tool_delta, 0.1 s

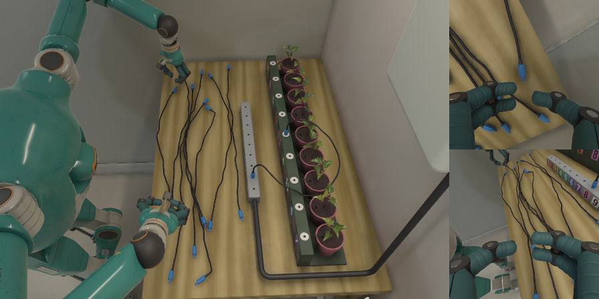R -157 853 498, 1 59 81, 95 24 -19, 18, tips 0 -18 129, 12 17 130, -12 17 130. L -194 956 1100, -1 100 6, -84 -3 54, 18, tips 0 18 129, 12 -17 131, -12 -17 131. Base. Camera 1009, 0 78 62, 100 1 0

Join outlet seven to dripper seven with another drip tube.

R451498486499476493501t500500500i500500500m500500500 L500500500t500501500i500500500m500500499 B500500500
